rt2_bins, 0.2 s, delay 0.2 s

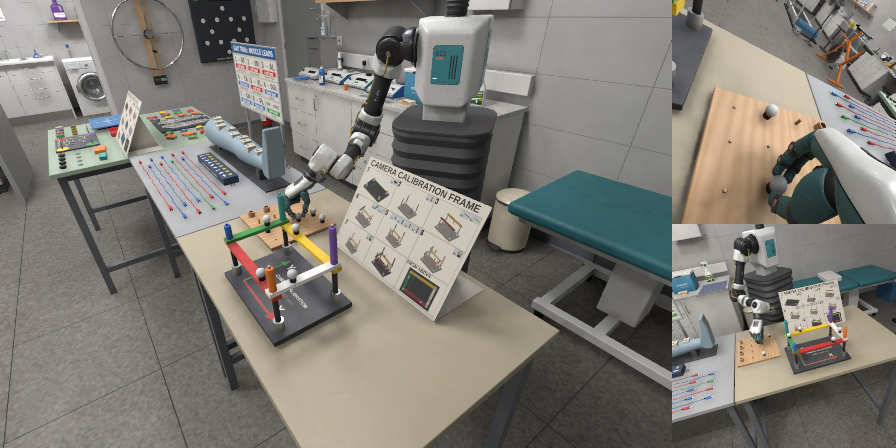R 325 -414 841, 0 0 -100, 49 -87 0, 16, tips 15 31 124, 24 61 125, 6 61 125, -10 40 61, -21 40 56. Base. Camera 1278 183 1466, -77 -37 -52, -41 91 -4

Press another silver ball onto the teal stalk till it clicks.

0 133 129 141 126 129 131 251 128 125 129 128 130 128 128 130 128 128 128 128 128 128 127 128 128 128
